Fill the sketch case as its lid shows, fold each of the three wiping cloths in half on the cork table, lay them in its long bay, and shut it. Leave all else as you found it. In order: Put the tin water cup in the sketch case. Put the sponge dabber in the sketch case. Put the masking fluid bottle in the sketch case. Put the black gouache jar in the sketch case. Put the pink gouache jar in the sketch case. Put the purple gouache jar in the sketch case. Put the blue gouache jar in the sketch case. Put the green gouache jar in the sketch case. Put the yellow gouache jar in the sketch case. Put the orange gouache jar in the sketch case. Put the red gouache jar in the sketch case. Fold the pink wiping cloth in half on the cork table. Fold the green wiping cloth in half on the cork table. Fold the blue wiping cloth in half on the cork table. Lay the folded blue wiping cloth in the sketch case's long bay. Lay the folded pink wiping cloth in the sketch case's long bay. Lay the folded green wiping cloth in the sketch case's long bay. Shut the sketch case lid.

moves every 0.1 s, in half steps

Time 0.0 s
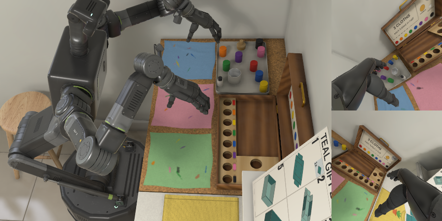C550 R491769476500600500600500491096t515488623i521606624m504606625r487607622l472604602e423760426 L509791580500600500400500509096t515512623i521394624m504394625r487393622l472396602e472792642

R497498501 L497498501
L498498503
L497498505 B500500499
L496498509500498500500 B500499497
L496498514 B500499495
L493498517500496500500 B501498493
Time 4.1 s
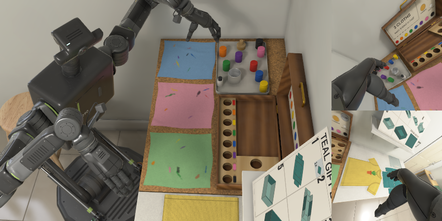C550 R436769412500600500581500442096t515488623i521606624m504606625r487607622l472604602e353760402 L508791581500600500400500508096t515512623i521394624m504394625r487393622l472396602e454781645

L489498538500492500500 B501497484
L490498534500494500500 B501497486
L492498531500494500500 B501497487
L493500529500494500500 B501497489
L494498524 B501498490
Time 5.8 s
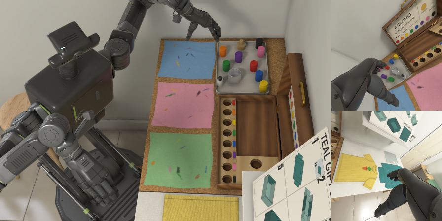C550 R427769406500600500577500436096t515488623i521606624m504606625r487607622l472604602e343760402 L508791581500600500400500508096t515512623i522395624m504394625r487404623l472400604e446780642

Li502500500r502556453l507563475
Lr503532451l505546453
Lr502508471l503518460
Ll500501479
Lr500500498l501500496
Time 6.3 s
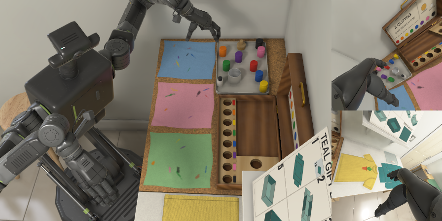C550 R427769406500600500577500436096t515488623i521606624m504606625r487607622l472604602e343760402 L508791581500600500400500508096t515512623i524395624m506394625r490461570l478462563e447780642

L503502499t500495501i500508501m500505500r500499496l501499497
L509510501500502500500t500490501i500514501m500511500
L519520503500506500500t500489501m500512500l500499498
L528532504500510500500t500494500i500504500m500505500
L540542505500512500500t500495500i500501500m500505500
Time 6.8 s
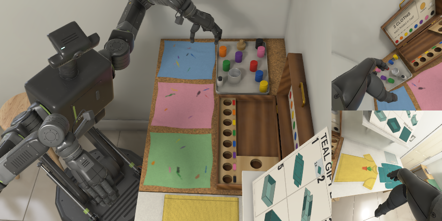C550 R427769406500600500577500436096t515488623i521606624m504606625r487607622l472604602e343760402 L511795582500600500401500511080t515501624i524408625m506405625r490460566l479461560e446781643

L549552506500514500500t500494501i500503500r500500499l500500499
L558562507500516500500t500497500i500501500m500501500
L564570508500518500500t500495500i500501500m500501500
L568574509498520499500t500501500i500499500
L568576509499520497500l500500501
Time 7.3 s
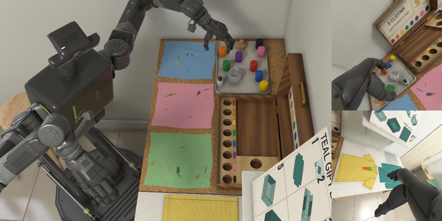C550 R427769406500600500577500436096t515488623i521606624m504606625r487607622l472604602e343760402 L525810584499600500403499525072t515496624i524409626m506408625r490460566l479461559e447782642

L568578509499520497500r500500501
L568578509501520498500e533512490
L559578508500518500500e533514490
L546574504500514500500
L528570501499510497500
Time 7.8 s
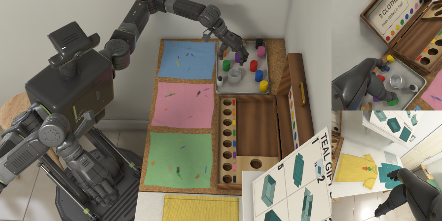C550 R427769406500600500577500436096t515488623i521606624m504606625r487607622l472604602e343760402 L540829586499600500408499539075t515498625i524409625m506408625r490460566l479461560e454784640

L517560499499508497500
L507546500
L504530498500502500500
L501518498
hold
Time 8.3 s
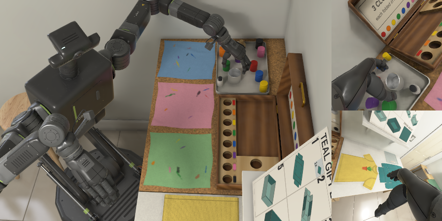C550 R427769406500600500577500436096t515488623i521606624m504606625r487607622l472604602e343760402 L542840586500600500409500542075t515498625i524409625m506408625r490460566l479461560e456784639

L498500499
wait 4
L498496499
L498494499
hold
hold
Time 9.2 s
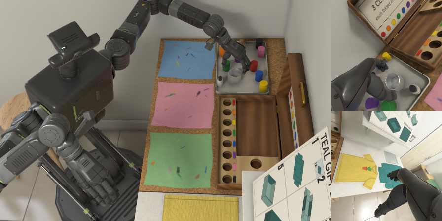C550 R427769406500600500577500436096t515488623i521606624m504606625r487607622l472604602e343760402 L542840586500600500409500542075t515498625i524409625m506408625r490460566l479461560e456784639

hold
L498504499
L498510499
L498520499
L497524501501502498500
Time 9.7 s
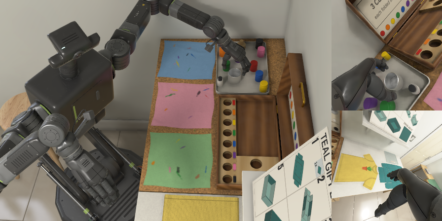C550 R427769406500600500577500436096t515488623i521606624m504606625r487607622l472604602e343760402 L542842586500600500409500542075t515498625i524409625m506408625r490460566l479461560e456784639

L499526502
L499526502
L500520500
L498514499
hold
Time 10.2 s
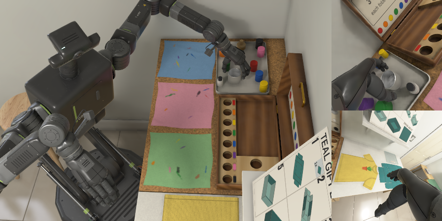C550 R427769406500600500577500436096t515488623i521606624m504606625r487607622l472604602e343760402 L542848586500600500410500543075t515498625i524409625m506408625r490460566l479461560e457784639

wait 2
Lt500499500i500502500m500503500
Lt500497500i500505500m500505500
hold
Lt500497500i500505500m501505500
Lt500497500i500505500m501505500
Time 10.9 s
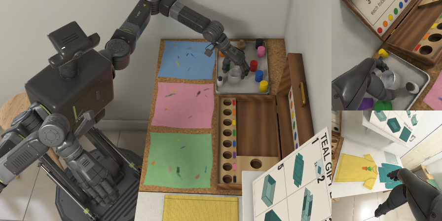C550 R427769406500600500577500436096t515488623i521606624m504606625r487607622l472604602e343760402 L542848586500600500410500543067t515495625i524414625m506413625r490460566l479461560e457784639

Lt500497500i500505500m500505500
Lt500497500i500505500m500505500
Lt500497500i500505500m500505500
Lt500496500i500505500m500505500
Li500505500m500505500
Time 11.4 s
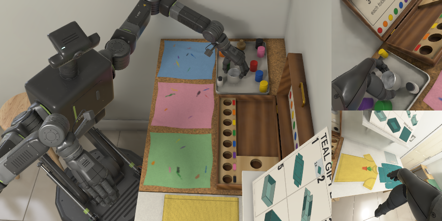C550 R427769406500600500577500436096t515488623i521606624m504606625r487607622l472604602e343760402 L542848586500600500410500543055t515491625i524421625m506421625r490460566l479461560e457784639

Lt500496500i500505500m500505500
Lt500501500i500501500m500505500
Lt500499500i500501500m500501500
Lt500493499i499503499m500502499r500500498l500500499
Lt501486499i499506499m500504499r500500497l501500497
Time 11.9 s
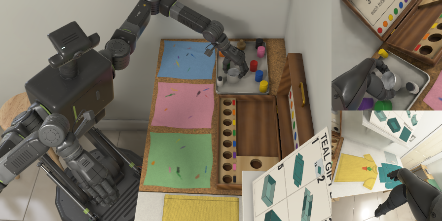C550 R427769406500600500577500436096t515488623i521606624m504606625r487607622l472604602e343760402 L542848586500600500410500543051t515490624i524424625m506424625r490460566l478461560e457784639

Lt501484498i499507499m500506498
Lt501486499r500500497l501499497
Lt500484499i499510499m500508498r500500497l501500497
hold
Lr500500497l500500498
hold
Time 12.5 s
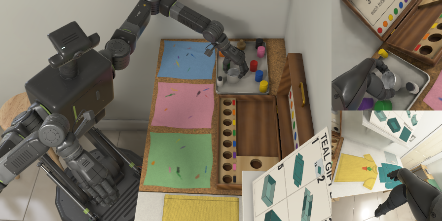C550 R427769406500600500577500436096t515488623i521606624m504606625r487607622l472604602e343760402 L542848586500600500410500543049t515489625i523425626m506425625r491460560l479461554e457784639

Lt501484498r500500497l500500498
L498492499
L498482499r500499498l500499498
L498464499
L498448499e493506503
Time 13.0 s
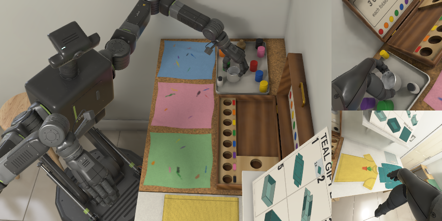C550 R427769406500600500577500436096t515488623i521606624m504606625r487607622l472604602e343760402 L542844586500600500410500543049t515489624i523425626m506425625r491459558l479460552e456783639

L499432497r499499499l500499499
L500420493500498500500
L501426472
L506448437501496503500r500499499l500499499
L511476407501494503500
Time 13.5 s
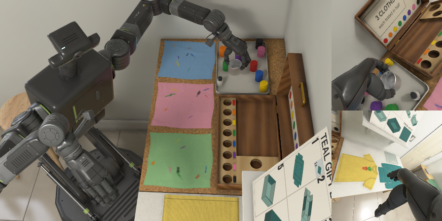C550 R427769406500600500577500436096t515488623i521606624m504606625r487607622l472604602e343760402 L543829579500600500409500541049t515489624i523425626m507425625r490458556l478458551e458784638

L512492393500494500500
L512498391501494498500
L511496392501494498500
L509496391500492500500
L511496392
